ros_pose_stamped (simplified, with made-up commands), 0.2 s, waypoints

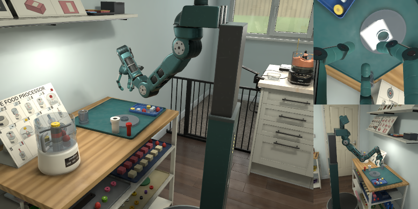R 508 -233 202, 1 0 -100, -19 98 0, 43, tips 0 -30 152, 26 15 152, -26 15 152. Base. Camera -258 1192 699, 35 -87 -35, -93 -38 2
pose: {position: {x: 0.5077, y: -0.2328, z: 0.2020}, orientation: {x: -0.093, y: 0.996, z: -0.001, w: 0.007}}
gripper: {position: 0.0431}
thumb: {thumb_x: 0.0000, thumb_y: -0.0301, thumb_z: 0.1524}
index: {index_x: 0.0258, index_y: 0.0149, index_z: 0.1524}
middle: {middle_x: -0.0257, middle_y: 0.0148, middle_z: 0.1523}
base: {forward: 0.0000, left: 0.0000, turn_left: 0.000}

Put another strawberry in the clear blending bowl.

pose: {position: {x: 0.4776, y: -0.2835, z: 0.1785}, orientation: {x: -0.061, y: 0.998, z: -0.003, w: 0.004}}
gripper: {position: 0.0432}
thumb: {thumb_x: 0.0000, thumb_y: -0.0309, thumb_z: 0.1518}
index: {index_x: 0.0259, index_y: 0.0148, index_z: 0.1523}
middle: {middle_x: -0.0259, middle_y: 0.0156, middle_z: 0.1522}
